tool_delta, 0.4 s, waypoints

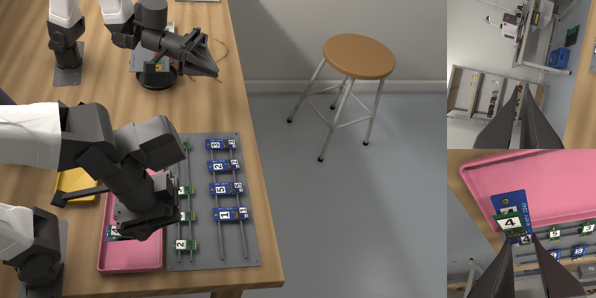R -96 598 322, 35 94 3, -11 1 99, 29. L 19 530 682, 93 5 -37, -8 100 -5, 10. Camera 1466, 6 76 65, 100 -8 0

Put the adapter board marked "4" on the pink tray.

R499500503500499500490 L499500500500500500501
